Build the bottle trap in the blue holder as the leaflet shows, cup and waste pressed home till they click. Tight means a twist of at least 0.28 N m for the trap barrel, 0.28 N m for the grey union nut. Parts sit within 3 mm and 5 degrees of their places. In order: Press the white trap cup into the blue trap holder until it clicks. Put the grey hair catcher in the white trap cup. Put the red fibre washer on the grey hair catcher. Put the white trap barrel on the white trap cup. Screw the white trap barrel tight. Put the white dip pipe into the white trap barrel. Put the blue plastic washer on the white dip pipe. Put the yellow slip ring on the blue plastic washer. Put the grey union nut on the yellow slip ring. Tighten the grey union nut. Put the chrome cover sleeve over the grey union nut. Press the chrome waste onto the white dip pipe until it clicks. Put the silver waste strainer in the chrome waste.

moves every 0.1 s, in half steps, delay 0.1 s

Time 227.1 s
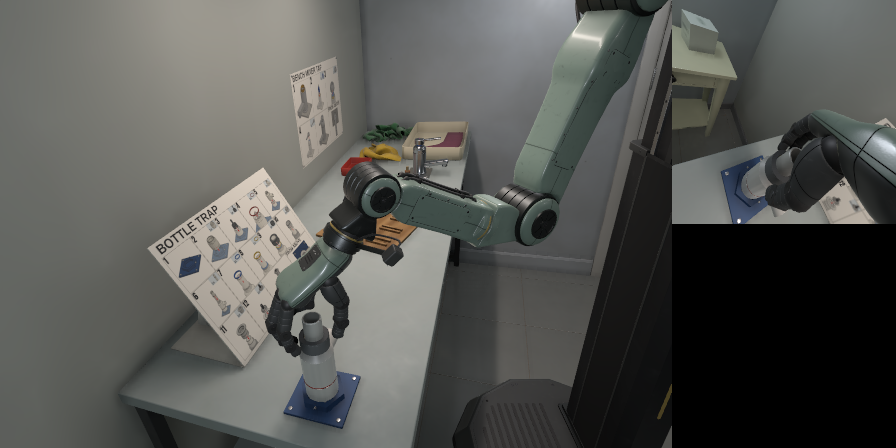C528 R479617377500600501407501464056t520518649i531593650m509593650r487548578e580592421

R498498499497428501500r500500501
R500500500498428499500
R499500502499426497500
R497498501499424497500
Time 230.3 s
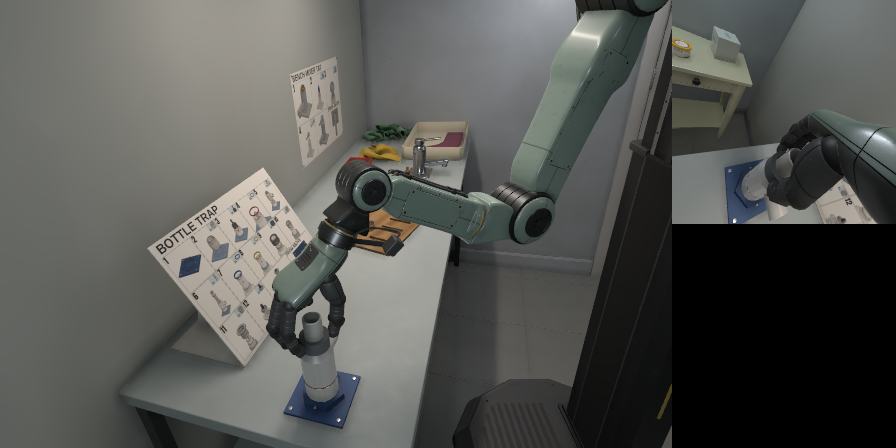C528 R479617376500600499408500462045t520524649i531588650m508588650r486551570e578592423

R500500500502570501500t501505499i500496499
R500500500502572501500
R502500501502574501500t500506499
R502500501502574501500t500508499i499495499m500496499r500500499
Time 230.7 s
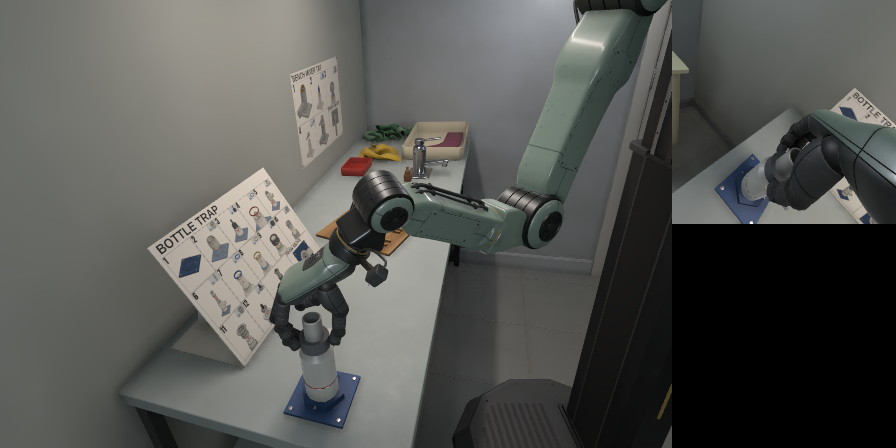C528 R479617376500600499401500516045t520524649i531587650m508588650r486551569e580591417

R500500500501576498500
R500500500501580498500r500500499
R502500501502582501500
R502498501502578501500
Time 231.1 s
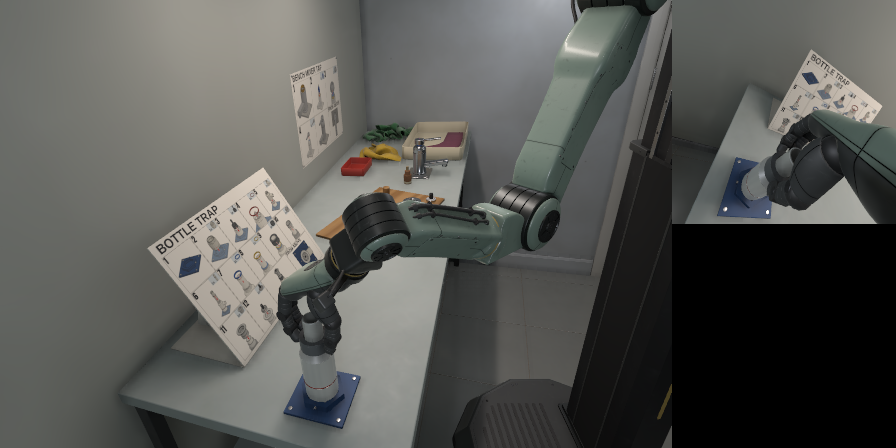C528 R479617376500600499428500569045t520524649i531587650m509588650r486551568e573586407

R502498501501548498500
hold
hold
hold
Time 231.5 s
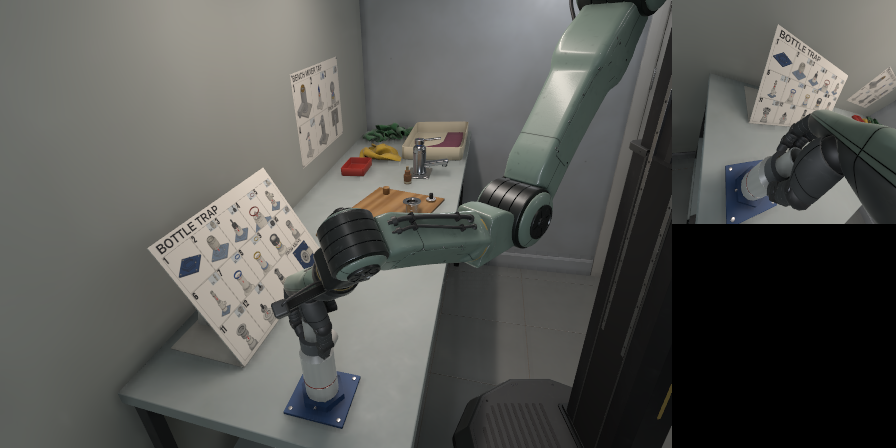C528 R479617376500600500451500587045t520524649i531587650m509588650r486551568e566580401

Rt500505500i499497500m500497500r500500499
R500498500500496500500t500502500i500499500m500499500r500500499
R502498501500484500500t499500500i500500499m500501500r500500501
R502500501500468500500t500499500i500501500r500500501
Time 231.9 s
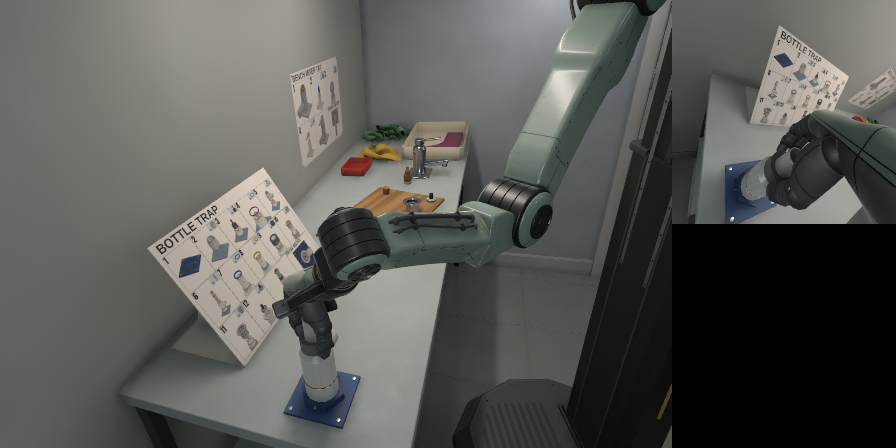C528 R479617376500600500449500586046t521523649i531588650m509588650r487551567e566580401

R500500500500444500500m500501500
R500500500500424500500t500499500i500501500m500501500
R499500502499420502500t500497500i500502500m500503500
R500500500497422501500t500496500i500503500m500504500
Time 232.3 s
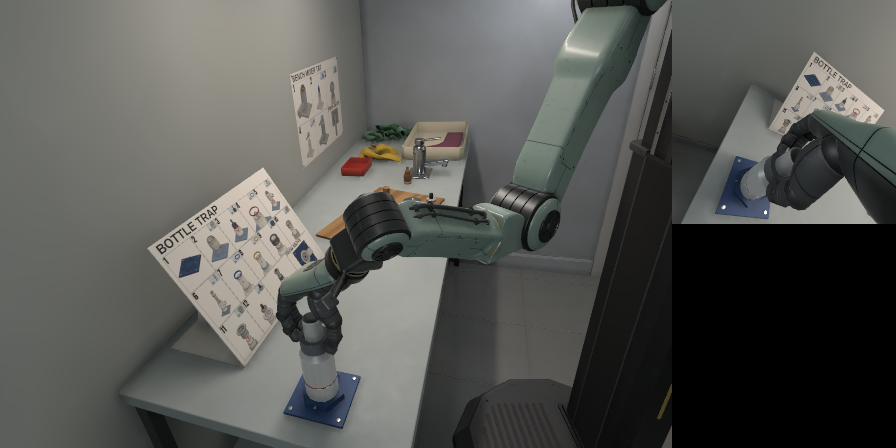C528 R479617376501600501416500554049t520522649i531590650m509590650r486551568e573586408

R500500500497424501500i500503500r500499502
R500500500499426502500t499498500r500498506
R500500500499428502500r500498508
R500498500498428499500r500499507
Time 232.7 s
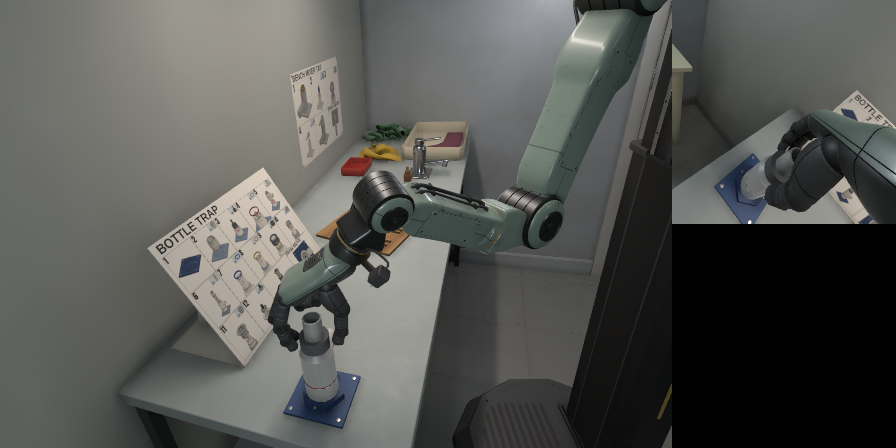C528 R479617376500600501400500499056t520518649i531593650m509594650r487549573e580591417

R499498502498428499500r500499505
R499500502497430501500
R500500500498430499500
R498498499498428499500
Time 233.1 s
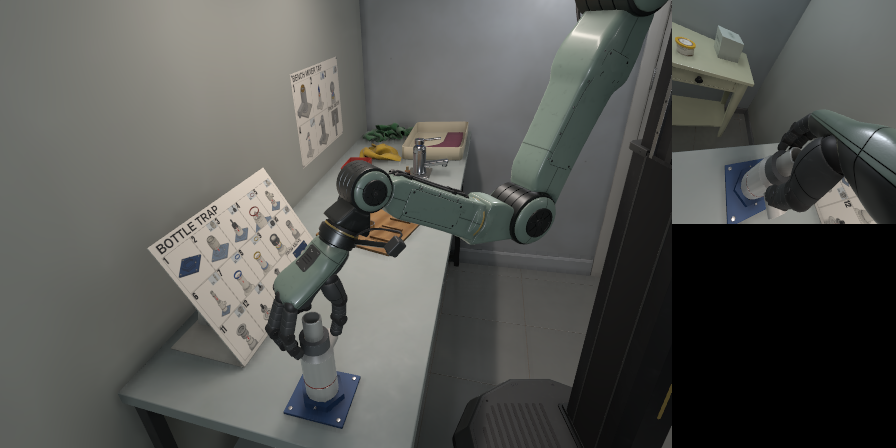C528 R480617377499600501415500447056t519518649i531593650m509594650r487548579e579592423

R497498501498428499500
R497500501499426497500
R500500500499424497500
R500498500498422499500
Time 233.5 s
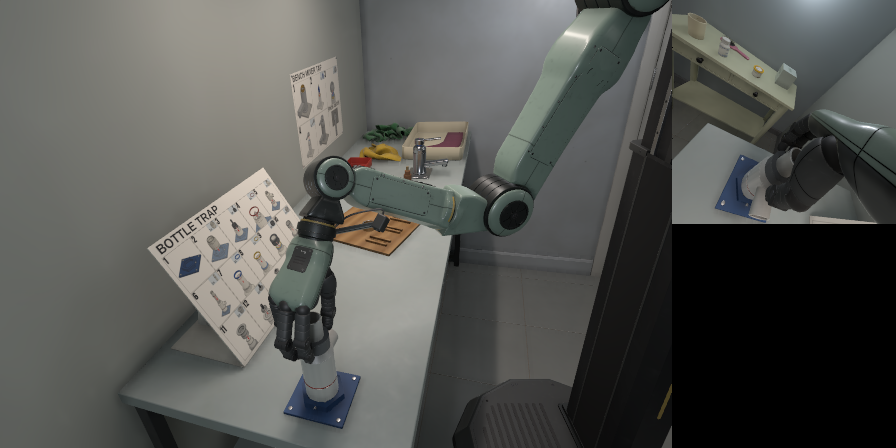C528 R479617377500600501457501410056t519518649i531593650m509594650r487548579e569588425

R498498499498418499500
R498498499499416497500
R500498500499416497500
R500498500501420498500
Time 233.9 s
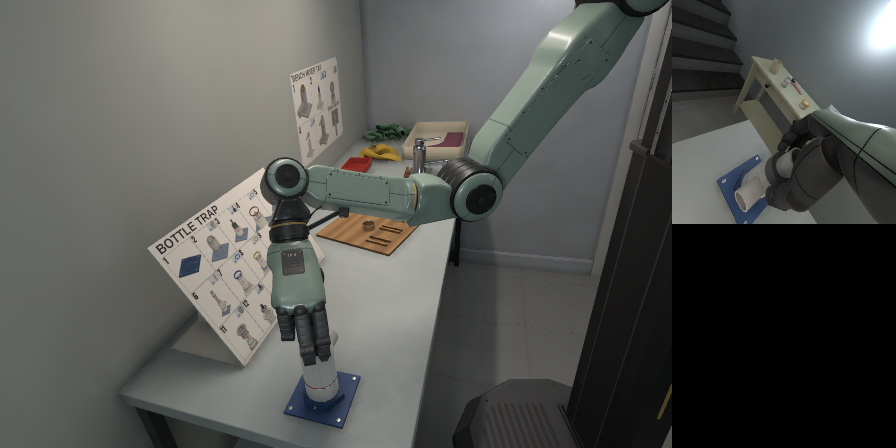C528 R479617377499600500518500402056t519518649i531593650m509594650r487548579e554578424

R500496500501430498500
R500496500501458498500
hold
hold
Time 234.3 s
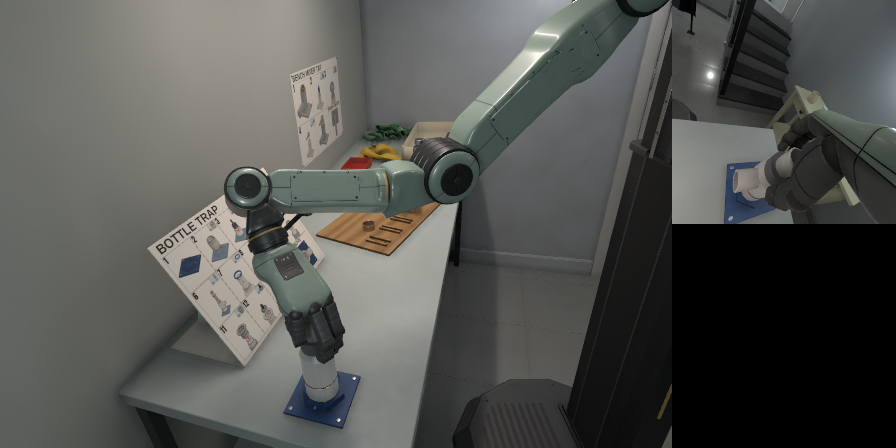C528 R479617376500600500556500417056t519518649i531593650m509594650r487548579e541566419

hold
Rt500503500i499498500m499498500
Rt500506500i499495500m499495500
Ri500495500m500495500
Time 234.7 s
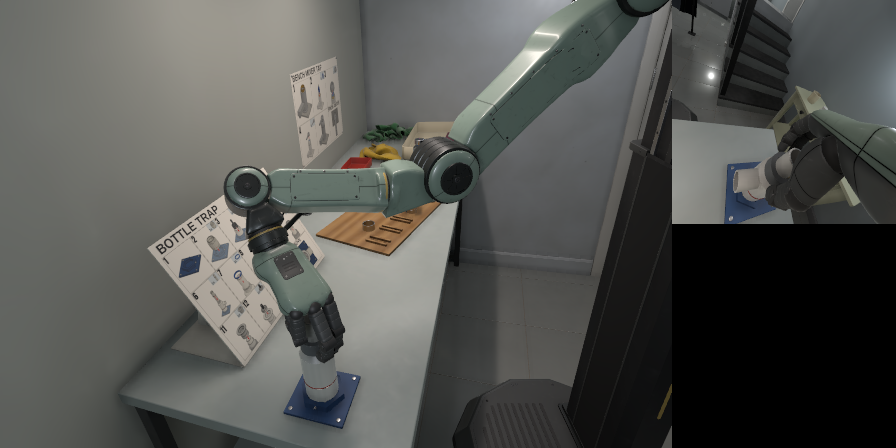C528 R479617377500600500556500417053t520520649i531592650m508592650r487548579e541565419

R500500500500502500500t500505500i500496500m500495500
R500500500500514500500t500500499i500496500m500495500
R500500500500530500500i500499500m500499500
R500500500499552502500t501514497i499495499m500494498r500500499
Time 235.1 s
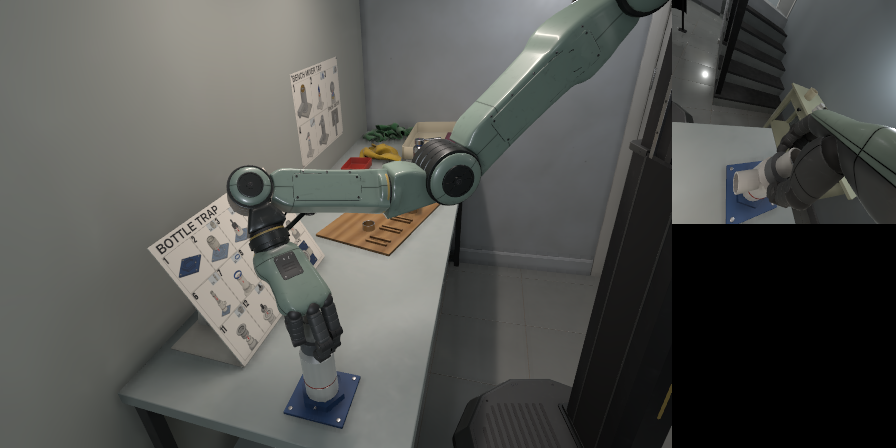C528 R479617376501600500549500413047t519522649i531587650m508587650r487548579e542566420

R499500502499572502500t503528494i499489498m500489496r500500497
R501500503500580500500t504537490i498484496m499484494r500500496
R502500501500582500500r500500496
R503500499499582502500i498482496m499482494r500500497
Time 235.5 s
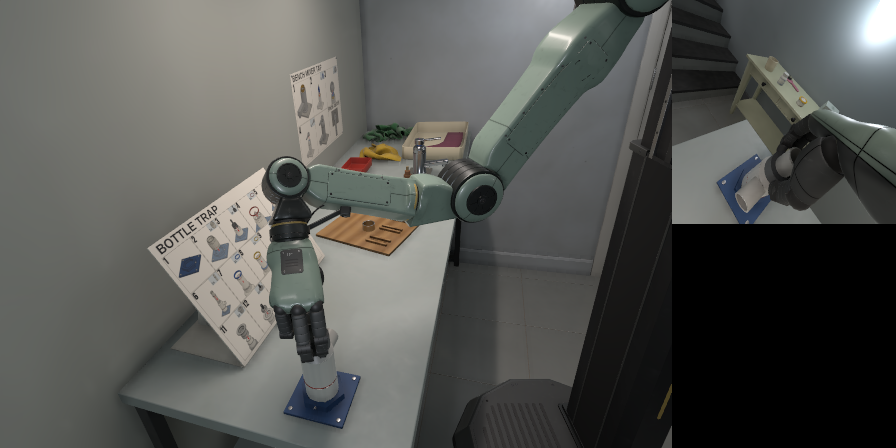C528 R479617377500600500497500400042t519526648i531587650m508587650r487548576e554578424

R501500498499580502500r500500497
R500500500500578500500r500501497
R500500500500574500500
R500500500499572502500t506535490r500501497
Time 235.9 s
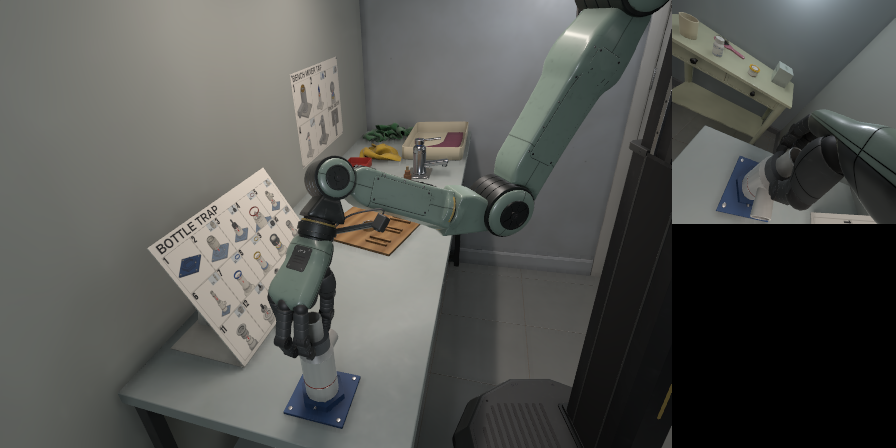C528 R479617377501600500441500420042t518526648i531586650m507587650r487549572e569588425

R500500500501572503500
R500500500501570503500r500501497
R500500500502570501500
R500500500502570501500
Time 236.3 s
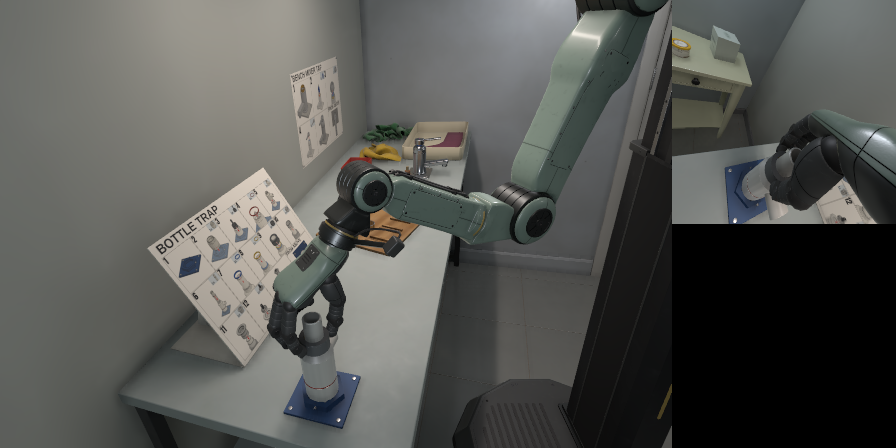C528 R479617376500600499408500462041t516526648i532586650m508587650r487550568e579592423

R499500502502572501500t510534490r500502499
R499500502502574501500
R499500502502560501500
R501500504502532501500t515535490m499481494
